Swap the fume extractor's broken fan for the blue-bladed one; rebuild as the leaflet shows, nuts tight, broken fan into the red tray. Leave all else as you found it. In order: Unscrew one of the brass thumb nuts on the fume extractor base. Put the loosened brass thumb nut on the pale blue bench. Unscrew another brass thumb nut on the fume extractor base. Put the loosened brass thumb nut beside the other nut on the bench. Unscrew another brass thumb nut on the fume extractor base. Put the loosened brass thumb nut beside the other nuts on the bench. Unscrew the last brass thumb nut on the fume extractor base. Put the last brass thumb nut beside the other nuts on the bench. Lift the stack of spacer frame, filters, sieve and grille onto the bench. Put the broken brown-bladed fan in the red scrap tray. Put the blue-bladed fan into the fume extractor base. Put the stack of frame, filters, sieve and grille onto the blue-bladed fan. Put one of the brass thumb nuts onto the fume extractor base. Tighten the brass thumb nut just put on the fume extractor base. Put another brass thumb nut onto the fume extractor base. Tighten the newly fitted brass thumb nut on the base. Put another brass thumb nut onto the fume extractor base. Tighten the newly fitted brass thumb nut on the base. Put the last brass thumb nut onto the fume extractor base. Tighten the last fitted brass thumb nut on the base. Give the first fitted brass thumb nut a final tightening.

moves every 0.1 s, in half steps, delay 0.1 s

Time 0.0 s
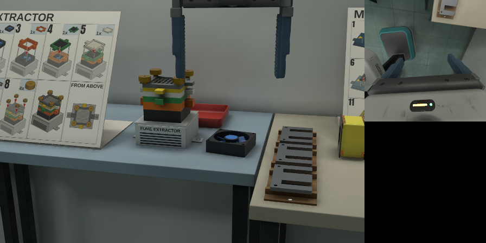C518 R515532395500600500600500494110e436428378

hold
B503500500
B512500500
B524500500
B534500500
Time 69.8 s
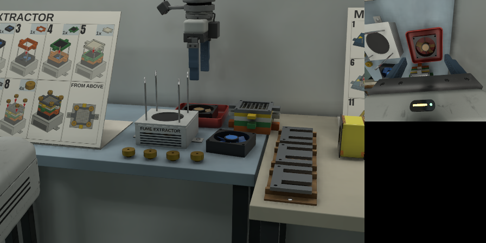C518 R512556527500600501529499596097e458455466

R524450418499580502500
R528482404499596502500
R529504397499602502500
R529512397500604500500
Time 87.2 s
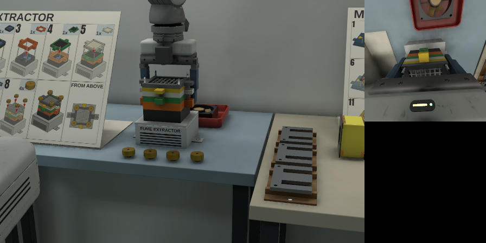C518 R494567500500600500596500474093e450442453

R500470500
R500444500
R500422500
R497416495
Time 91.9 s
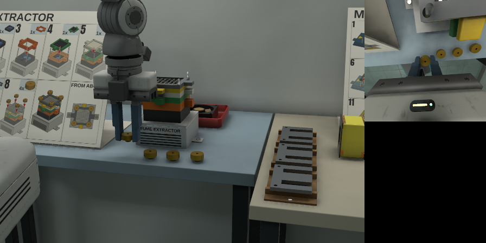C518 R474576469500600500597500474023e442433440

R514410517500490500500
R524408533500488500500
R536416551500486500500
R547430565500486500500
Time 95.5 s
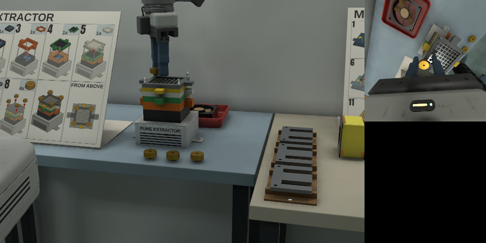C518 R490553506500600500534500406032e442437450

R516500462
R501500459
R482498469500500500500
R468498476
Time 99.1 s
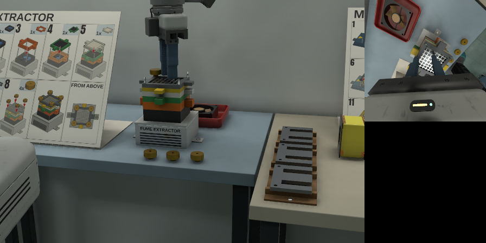C518 R494553498500600501533501406031e444437447

R457498482
R454500490
R458500509
R466500529
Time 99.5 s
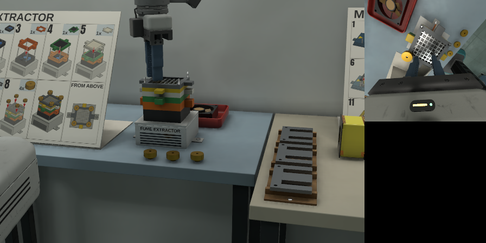C518 R485553495500600500534500406031e439434443

R480500543
R496500546
R519500537
R532500524
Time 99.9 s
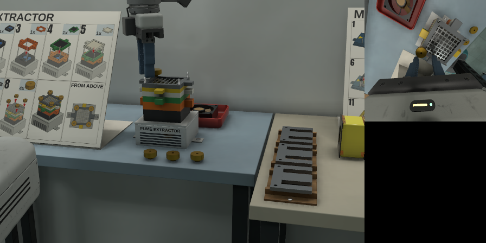C518 R483553504500600500534500406031e439435448

R527500512
hold
hold
hold
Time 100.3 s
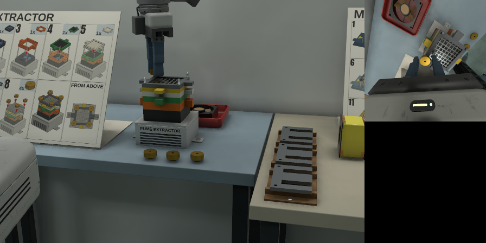C518 R487553505500600500534500406031e441437449

R500500500500500500505
hold
hold
hold
R500496500
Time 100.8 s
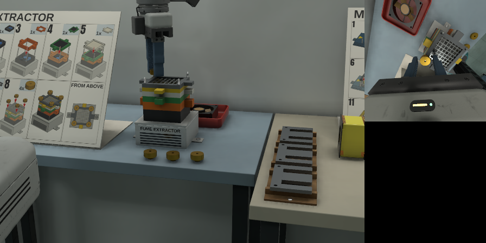C518 R486553506500600500534500406036e441437449

R501480498500498500500
R502466494500492500500
R505468475500484500500
R509482452500476500500
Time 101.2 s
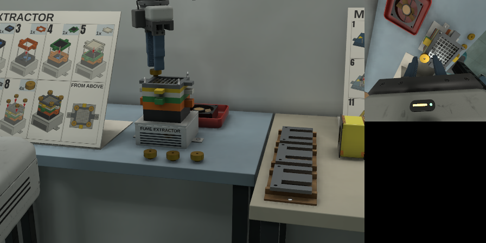C518 R487549505500600500537500407036e440436448

R518496426500470500500
R522504409500464500500
R524508397498462499500
R522512396498460499500
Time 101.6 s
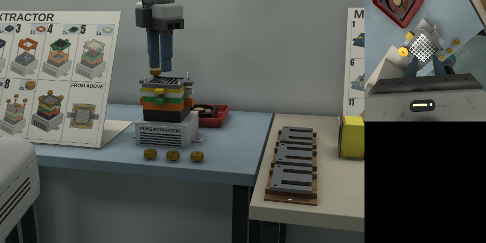C518 R491549486500600501560500420036e438431437

R522522399498456499500
R521538406499454502500
R517562423499450502500
R512582445498450499500
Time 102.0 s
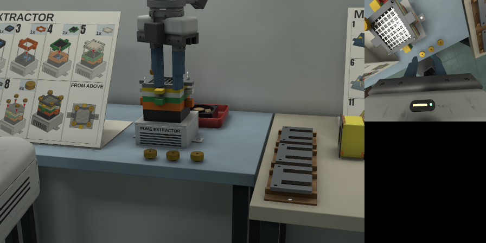C518 R495554469499600501580501440036e440430432

R507596470498454499500
R502594488498460499500
R500576497500470500500
R498552499500480500500
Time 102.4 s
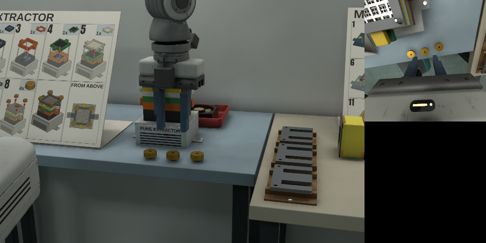C518 R496573463500600500595500468036e451436436

R500526500
hold
hold
hold
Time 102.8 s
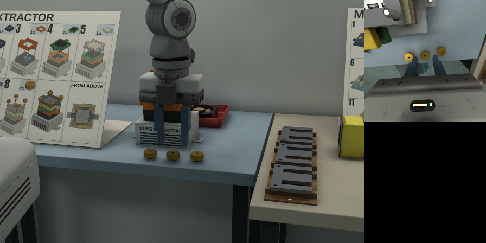C518 R496578463500600500596500473036e456440439

R500516500
R500532500
R500540500
R500534500
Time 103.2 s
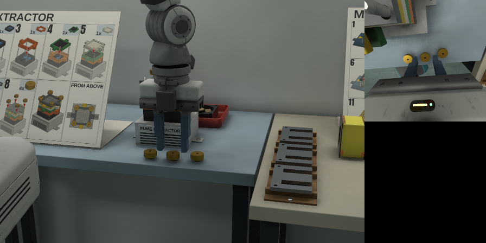C518 R496583463500600500596500473036e458441440

R499520502
hold
R500500500
R500500500500498500464
hold
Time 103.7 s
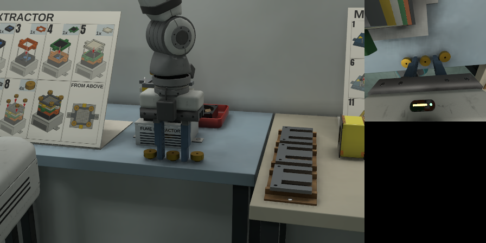C518 R496586463500600500596500473036e462444443

R500500500
hold
hold
hold
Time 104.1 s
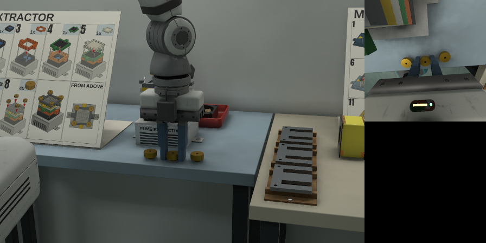C518 R496586463500600500597500474023e462444443

R500496500
R500482500
R500468500
R500462500
R500464500
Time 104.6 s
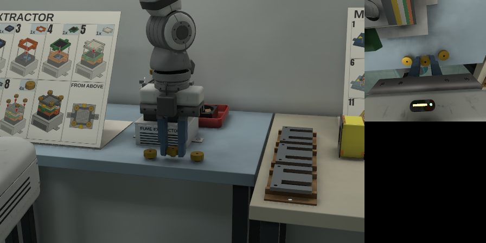C518 R496583463500600500597500474023e459442441

R500478500
hold
hold
R502480501500498500500
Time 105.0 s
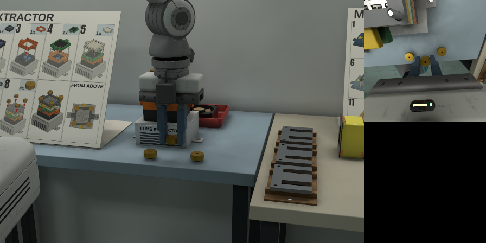C518 R496578463500600500597500474023e456439439

R502456504500492500500
R503428513500474500500
R504414524500454500500
R505410538500428500500
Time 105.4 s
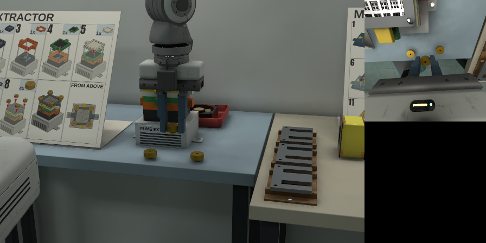C518 R496570464500600500598500482023e451436436

R507416548500408500500
R508428553500398500500
R508440553500396500500
R507454548500394500500
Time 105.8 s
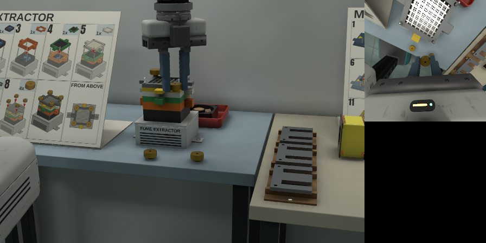C518 R497551475500600500587500549023e441431434

R508466540500394500500
R504484529500394500500
R503498518500394500500
R502510510500392500500
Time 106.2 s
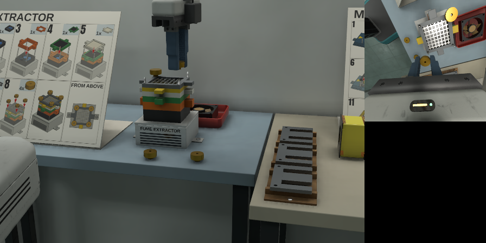C518 R499546482500600500538500592023e441432435

R502516507500396500500
R500520503500418500500
R499522502500444500500
R500520500500470500500
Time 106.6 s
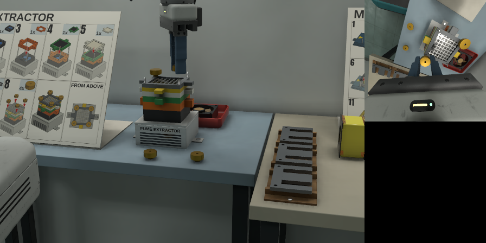C518 R499549483500600500465500594023e443433438

R500516500
hold
hold
hold
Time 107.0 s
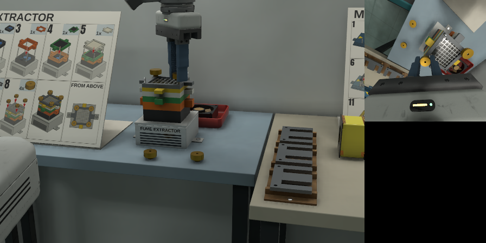C518 R499552483500600500457500590023e444434439

R500508500
R500514500500508500500
R500510500500546500500
R500502497500588500500
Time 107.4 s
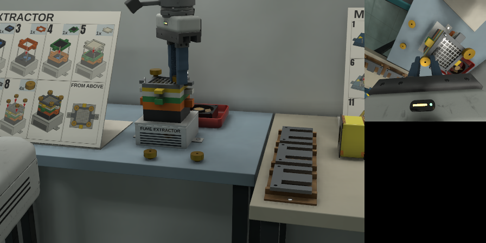C518 R499553484500600500462500592023e445434439

R500502497500610500500
R500502497500616500500
R500502497501616498500
R500502497501608498510
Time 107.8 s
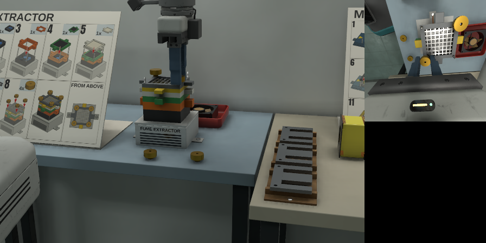C518 R499553484500600500537500593023e445434439

R500502497500570500508
R500502497500530500500
hold
hold
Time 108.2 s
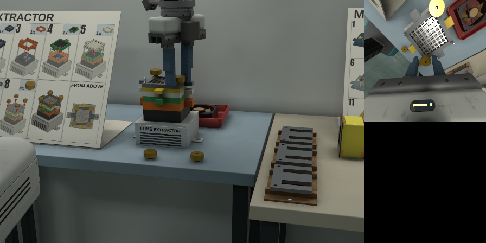C518 R499554483500600500572500570031e445434439

R497498497
R496496492
R504496483
R515498473
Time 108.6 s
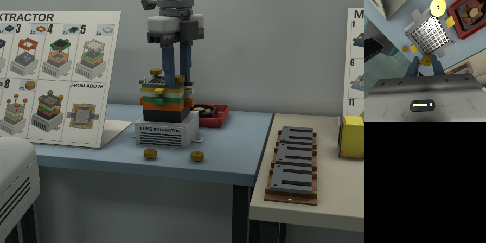C518 R499553483501600500571499570032e444434439

R505500465
R490500463
R473498470
R466498482
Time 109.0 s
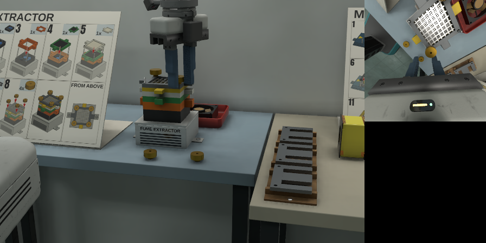C518 R498553476501600500572499570031e443432435

R466500500
R465500517
R469500531
R479500535
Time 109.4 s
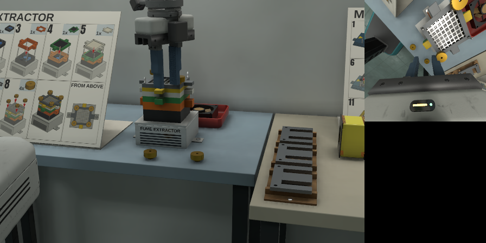C518 R492553477501600500572500570031e440431434

R495500535
R509500536
R527500533
R537500521
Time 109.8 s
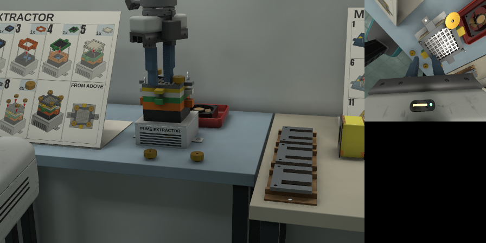C518 R491553483500600499571500570031e440432437

R540500499
R541500479
R532498464
R522498464
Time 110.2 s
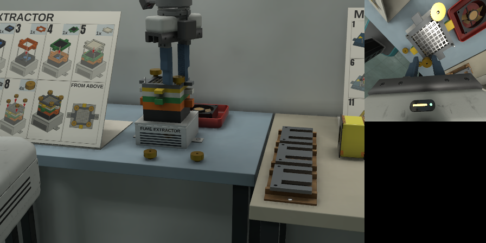C518 R499553482500600501571499570032e444434438

R505500465
R490500463
R473500467
R464500480
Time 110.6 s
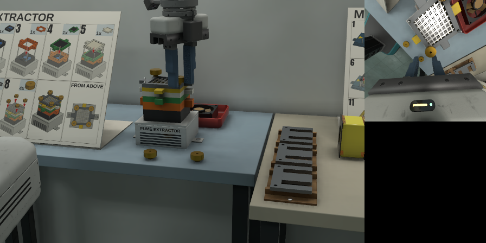C518 R499553476501600500572499570031e444433436

R467500501
R466500519
R469500531
R477500533
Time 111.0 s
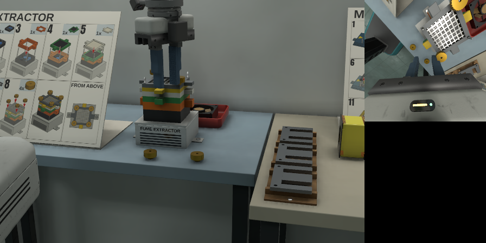C518 R492553477501600500572500570031e440431434

R495500535
R510500535
R526500532
R537500521
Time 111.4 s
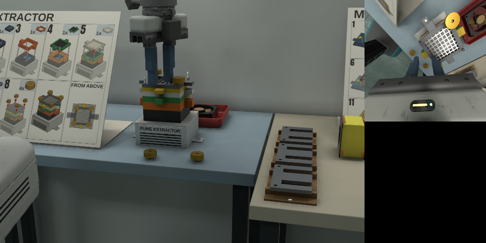C518 R491553483500600500571500570031e440432437

R540500499
R541500479
R534500466
R522500464
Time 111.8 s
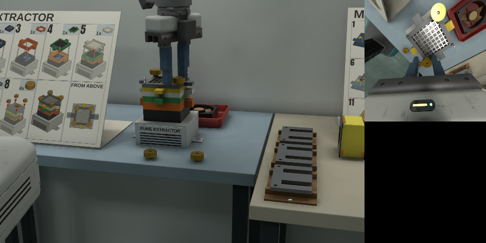C518 R498553483500600501571499570032e443434439

R507500464
R491500461
R472500461
R460498469
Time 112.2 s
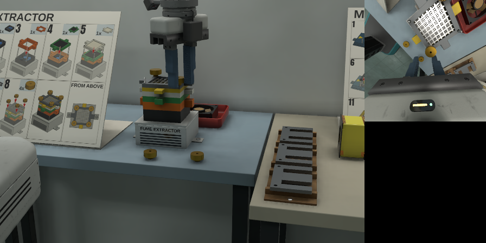C518 R499553476501600501572499570031e444433436

R462500492
R464500515
R466500531
R472500537
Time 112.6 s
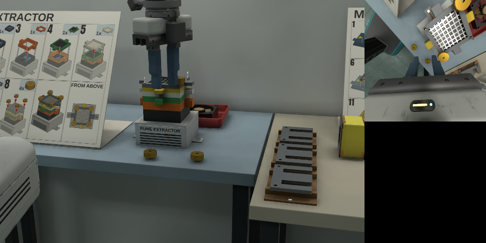C518 R491553476501600500571499570031e439431434

R491498542
R511500543
R530502536
R540500523
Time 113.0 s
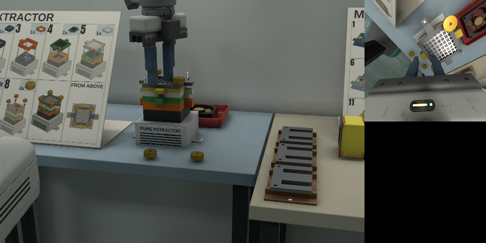C518 R491553484501600500571500570031e439432438

R543500499
R537500481
R521500481
hold
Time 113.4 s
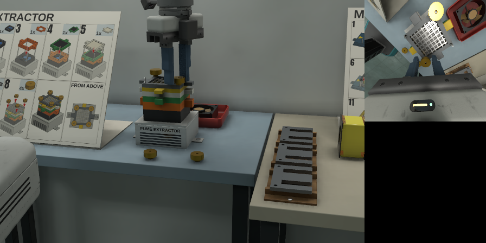C518 R499553484500600500571500570031e444434439

hold
hold
R501498498500500500468
hold
hold
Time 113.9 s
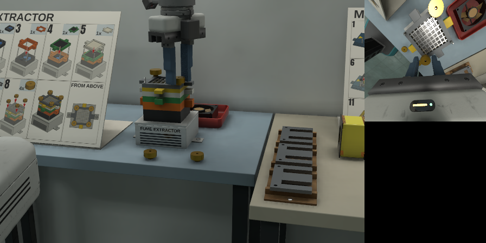C518 R499553483500600500571500570031e445434439

hold
hold
hold
R500500500500506500500
R500500500500542500500
